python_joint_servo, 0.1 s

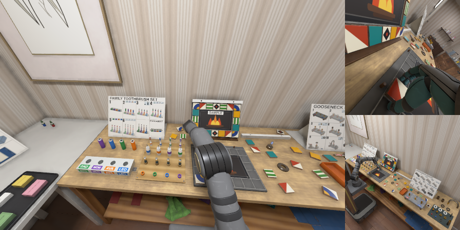R joints -22 39 -14 80 -29 73 114, 537 -4 23, 1 -1 -100, -3 -100 1, 53, tips 12 6 105, 18 72 105, 3 71 105. Torso joints 364. Base. Camera 29 165 615, 83 6 -55, 7 -100 0
arm.servo_j([-0.385, 0.688, -0.240, 1.393, -0.512, 1.271, 1.997])
arm.gripper.move(0.053)
arm.move_thumb(0.012, 0.006, 0.105)
arm.move_index(0.018, 0.072, 0.105)
arm.move_middle(0.003, 0.071, 0.105)
torso.move(0.364)
base.move(0.000, 0.000, 0.000)

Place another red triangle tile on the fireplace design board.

arm.servo_j([-0.378, 0.652, -0.246, 1.376, -0.512, 1.309, 1.959])
arm.move_thumb(0.013, 0.006, 0.105)
arm.move_middle(0.003, 0.072, 0.105)
